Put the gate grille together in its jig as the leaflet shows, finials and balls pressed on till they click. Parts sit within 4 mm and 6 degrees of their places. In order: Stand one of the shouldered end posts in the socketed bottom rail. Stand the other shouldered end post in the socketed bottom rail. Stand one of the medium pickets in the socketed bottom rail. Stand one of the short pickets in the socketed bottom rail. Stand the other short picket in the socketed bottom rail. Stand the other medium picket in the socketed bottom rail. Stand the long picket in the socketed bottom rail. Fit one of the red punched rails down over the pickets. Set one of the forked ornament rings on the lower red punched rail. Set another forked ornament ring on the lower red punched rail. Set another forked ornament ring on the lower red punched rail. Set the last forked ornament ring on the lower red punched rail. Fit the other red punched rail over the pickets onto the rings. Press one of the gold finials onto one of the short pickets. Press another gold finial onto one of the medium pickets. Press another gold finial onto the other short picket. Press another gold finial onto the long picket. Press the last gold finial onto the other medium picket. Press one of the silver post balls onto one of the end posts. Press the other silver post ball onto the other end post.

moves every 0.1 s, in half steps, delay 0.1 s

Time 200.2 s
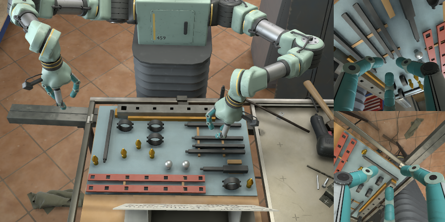C551 R414728450500600500487500599046t500469647i527516647m474515647e382680512 L539761437483598501499501400027t500522647i519489646m481489647e604706478

L472562413498502473500
L478550430498502476500
L486530457
hold
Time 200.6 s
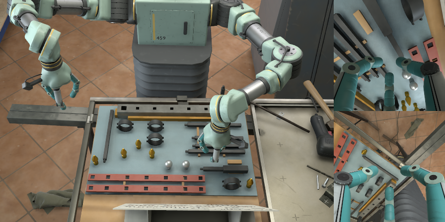C551 R414728450500600500487500599046t500469647i527516647m474515647e382680512 L535771423498600501498501400027t500522647i519489647m481489647e588707470

hold
hold
hold
hold
